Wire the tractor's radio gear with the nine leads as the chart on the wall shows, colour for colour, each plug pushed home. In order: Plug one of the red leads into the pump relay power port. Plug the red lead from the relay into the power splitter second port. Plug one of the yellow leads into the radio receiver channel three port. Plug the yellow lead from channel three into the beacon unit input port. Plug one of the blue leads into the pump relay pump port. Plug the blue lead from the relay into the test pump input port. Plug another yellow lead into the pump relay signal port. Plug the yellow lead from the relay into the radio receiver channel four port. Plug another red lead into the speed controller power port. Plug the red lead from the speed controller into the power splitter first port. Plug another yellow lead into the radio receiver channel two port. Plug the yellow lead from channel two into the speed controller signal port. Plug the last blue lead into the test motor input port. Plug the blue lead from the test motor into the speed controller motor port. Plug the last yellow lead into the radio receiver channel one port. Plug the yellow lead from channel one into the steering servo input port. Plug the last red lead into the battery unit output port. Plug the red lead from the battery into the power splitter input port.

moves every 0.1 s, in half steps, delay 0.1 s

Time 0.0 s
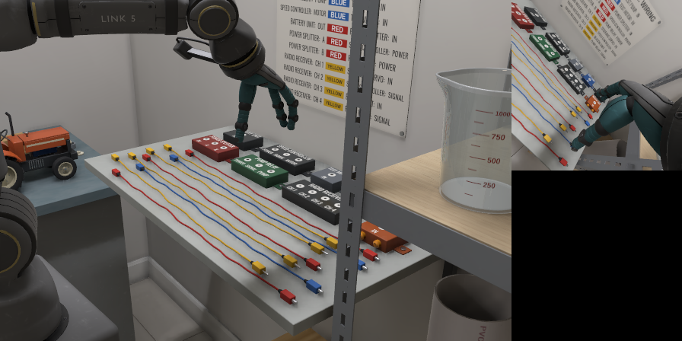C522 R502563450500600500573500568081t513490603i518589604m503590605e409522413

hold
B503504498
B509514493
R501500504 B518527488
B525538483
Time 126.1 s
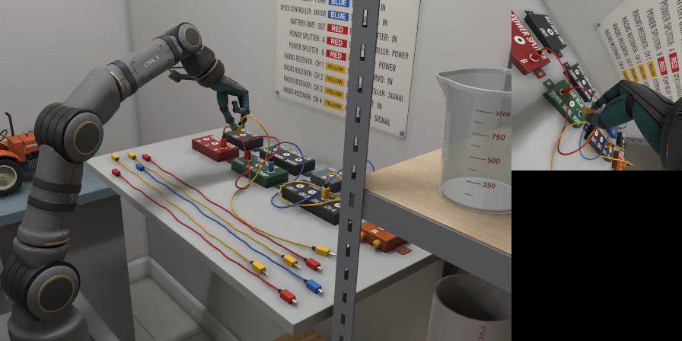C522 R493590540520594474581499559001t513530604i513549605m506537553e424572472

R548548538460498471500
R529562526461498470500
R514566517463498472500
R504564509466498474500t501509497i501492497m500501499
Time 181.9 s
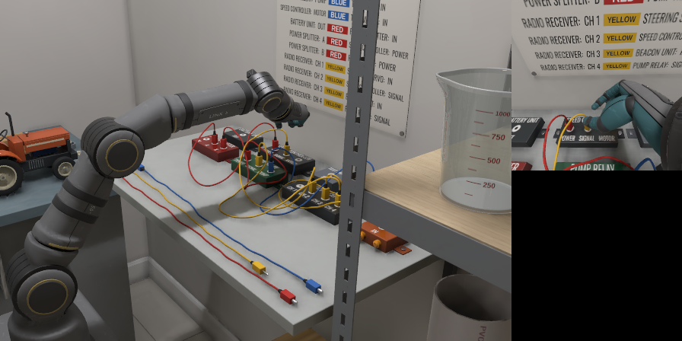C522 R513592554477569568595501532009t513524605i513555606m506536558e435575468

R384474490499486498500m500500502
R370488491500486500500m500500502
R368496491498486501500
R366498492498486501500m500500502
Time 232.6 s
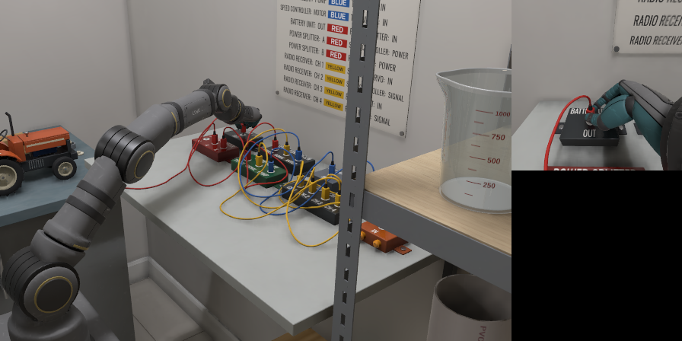C522 R490610596481571568596498529000t514530604i514548605m506538553e439586485

R497520499
R496522501
R497524502
R497526502
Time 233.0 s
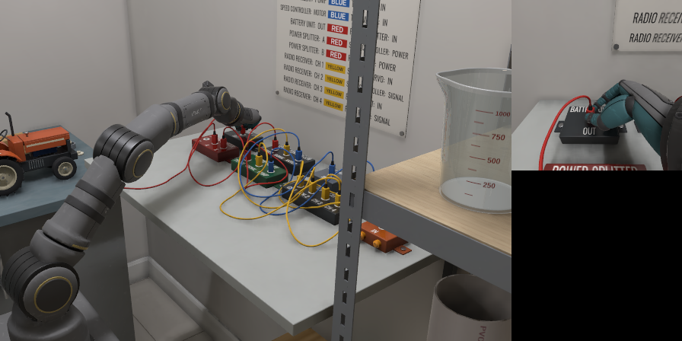C522 R490611595481571568596497529000t514530604i514548605m506538553e439586484

R498528504
hold
R497520502
hold
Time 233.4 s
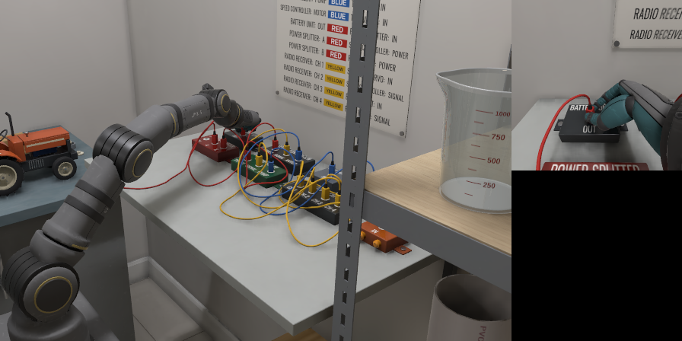C522 R490612596481570568596497529000t515530604i514548605m506538553e439586484

Rt500523490
hold
R498514501t499515494i503482492
R500506500498500501500t500503499i501495499
R503500498500500500500t500499500i501500500
Rt500498500i501501500
Rt500498500i500501499
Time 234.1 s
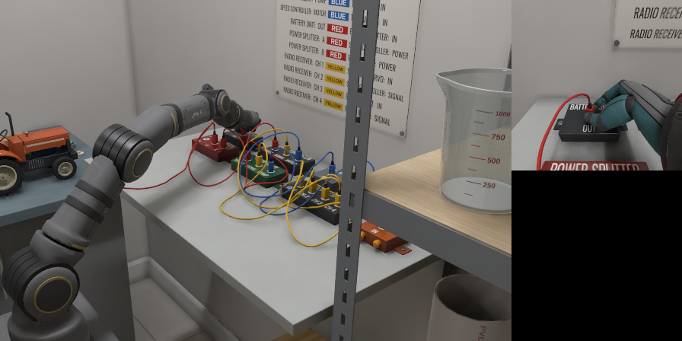C522 R490613595481571568596497529003t516529604i514551606m506538553e439585484

Rt500498500i500502500
R502494496t499495500i499505499m500499502
R503484493t498495501i499504500m500500505
R504468488t497497501
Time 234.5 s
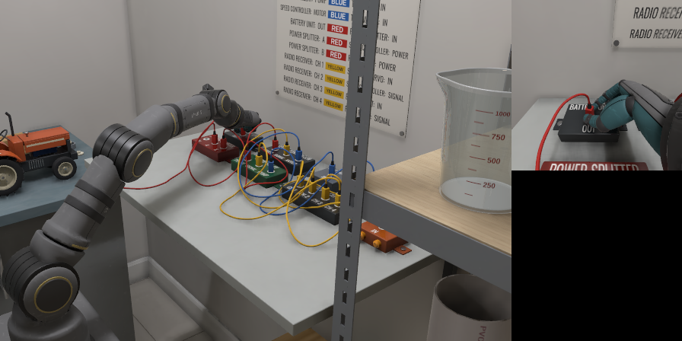C522 R490612595481571568596497529008t515525604i513555605m506537555e439585484

R506442480m499500505
R501422476m499501503
R484412479m500500502
R464418485500502500500m500500502
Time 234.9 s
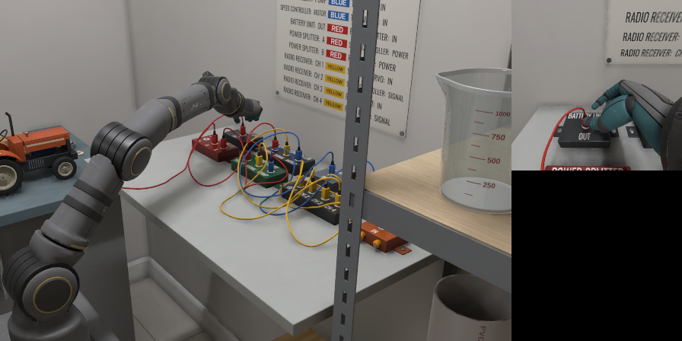C522 R490600592481571568596497529010t513524605i513556606m505538560e438583482

R435430495i500499500
R407446501
R380466502499502503500m500500501e445460474
R360482498499502503500m500500501
